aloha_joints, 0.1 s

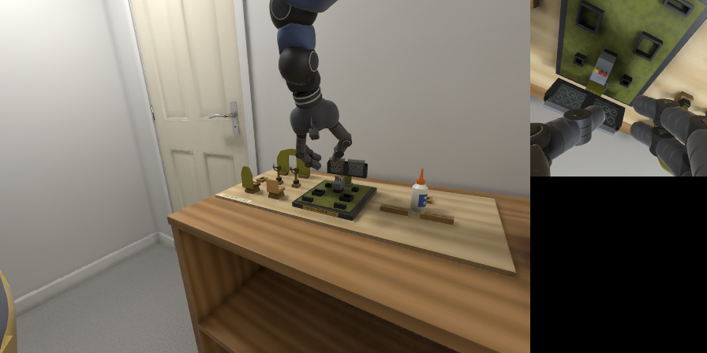R joints 114 32 -121 122 -63 -24 66, 777 -135 117, 53 -1 -85, -27 94 -18, 28, tips 0 -26 177, 15 25 179, -15 24 178. Torso joints 621. Base. Camera 170 -375 277, 77 56 -30, 57 -82 -7
[1.996, 0.567, -2.115, 2.124, -1.097, -0.412, 1.156, 0.18, 0.000, -0.026, 0.177, 0.015, 0.025, 0.179, -0.015, 0.024, 0.178, 0.621, 0.000, 0.000, 0.000]

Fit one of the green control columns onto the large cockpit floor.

[2.017, 0.518, -2.112, 2.051, -1.093, -0.245, 0.865, 0.18, 0.000, -0.026, 0.177, 0.015, 0.025, 0.178, -0.015, 0.024, 0.178, 0.621, 0.000, 0.000, 0.000]
